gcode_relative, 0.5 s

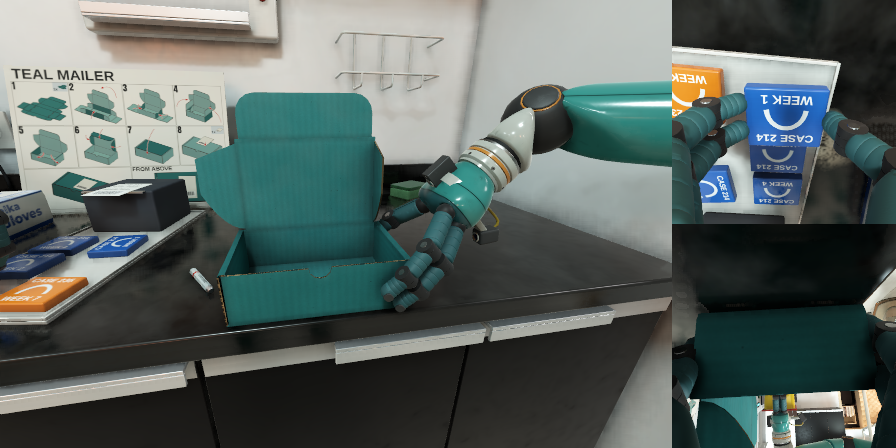R 486 -76 28, -9 73 -67, -99 -12 0, 112, tips 0 -66 147, 12 61 148, -12 65 148. L 471 386 47, 5 0 -100, 1 100 0, 55, tips 0 37 145, 12 -34 147, -12 -34 147. Base. Head -3 20. Camera 201 -5 181, 94 -5 -34, -6 -100 0

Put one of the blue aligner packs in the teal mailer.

T1 G91 G1 X0.0 Y0.0 Z0.0 A0.0 B0.0 C0.0 S96.9
T2 G91 G1 X-7.1 Y-91.8 Z33.1 A0.1 B0.3 C1.3 S39.6
